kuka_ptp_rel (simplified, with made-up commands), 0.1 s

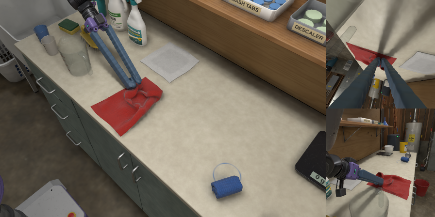R joints -16 64 88 -54 67 -38, 746 -112 40, -8 -80 -60, 99 0 -13, 2. Torso joints 312. Camera 277 -747 882, 43 42 -80, 69 -72 -1

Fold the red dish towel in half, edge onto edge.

PTP_REL {A1 -0.02, A2 0.19, A3 -0.37, A4 0.20, A5 0.29, A6 -0.08}
GRIP(0.0)
